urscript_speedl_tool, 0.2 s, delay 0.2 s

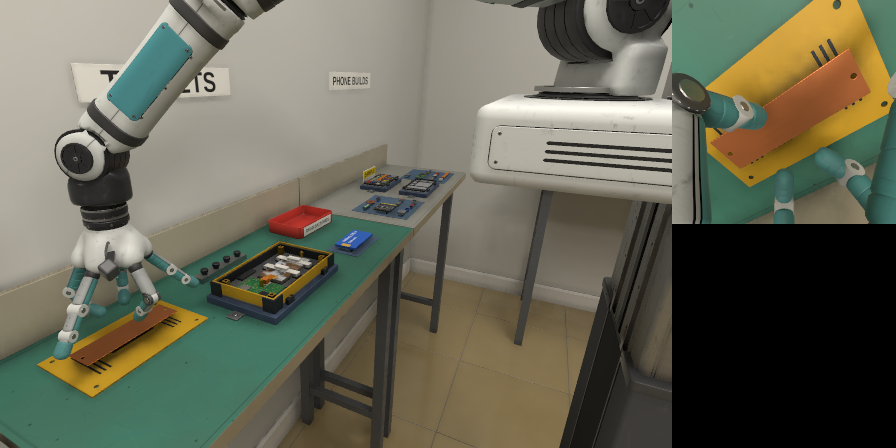R -333 351 536, 0 100 -2, -89 0 46, 53, tips 0 -34 136, 113 -37 129, 20 28 137, -20 28 136, -110 -36 132. Base. Camera 401, 0 35 94, 100 -1 0

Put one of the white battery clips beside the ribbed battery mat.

speedl(in_tool([-0.116, -0.037, -0.023, 0.00, -0.04, 0.59]), a=5)
rq_move(212)
set_thumb([0.000, 0.005, 0.000])
set_index([0.000, 0.000, 0.000])
set_middle([-0.015, -0.028, 0.003])
set_ring([0.015, -0.028, -0.001])
set_little([0.000, 0.000, 0.000])
set_base([0.000, 0.000, 0.00])
